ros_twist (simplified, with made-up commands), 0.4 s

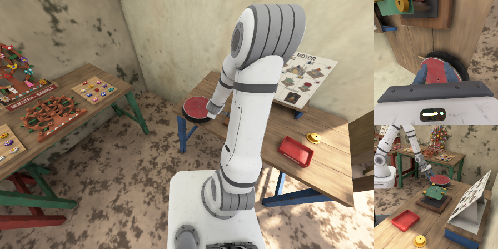R 539 -52 125, 56 -20 -80, -69 42 -59, 42. Base. Camera -4 147 740, 58 -2 -81, -4 -100 0

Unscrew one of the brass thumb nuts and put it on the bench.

twist: {linear: {x: -0.003, y: -0.145, z: 0.029}, angular: {x: 0.19, y: 0.50, z: 0.35}}
gripper: {position: 0.042}
cmd_vel: {linear: {x: 0.000, y: 0.000}, angular: {z: 0.000}}
